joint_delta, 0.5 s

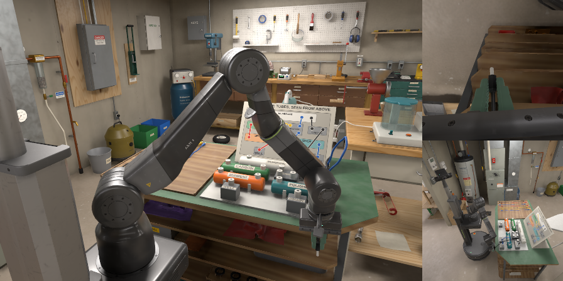R joints 55 53 82 15 37 -73, 352 -472 849, 21 -3 -98, -9 99 -5, 12. Torso joints 496. Base. Camera -433 -467 1445, 86 37 -33, 39 -92 -2

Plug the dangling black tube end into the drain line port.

R501466502490531512488 B500500500
